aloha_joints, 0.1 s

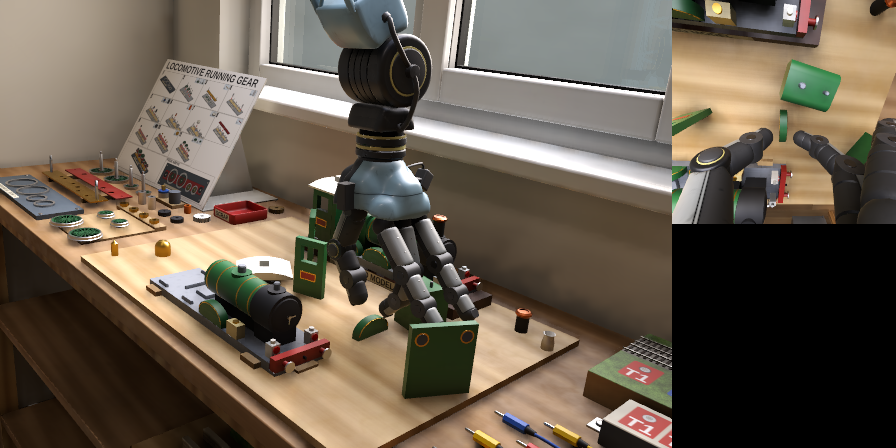R joints 17 40 11 109 -19 31 82, 683 -112 65, 2 -6 -100, 27 -96 6, 26, tips 0 -27 176, 30 120 161, 0 23 178, -30 120 161. Torso joints 478. Camera 260 -745 397, 47 83 -30, 88 -47 7
[0.301, 0.701, 0.187, 1.908, -0.338, 0.542, 1.432, 0.17, 0.000, -0.027, 0.176, 0.030, 0.120, 0.161, 0.000, 0.023, 0.178, -0.030, 0.120, 0.161, 0.478]

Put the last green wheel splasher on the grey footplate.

[0.294, 0.698, 0.181, 1.914, -0.342, 0.532, 1.439, 0.13, 0.000, -0.023, 0.175, 0.030, 0.123, 0.158, 0.000, 0.017, 0.176, -0.030, 0.123, 0.158, 0.478]
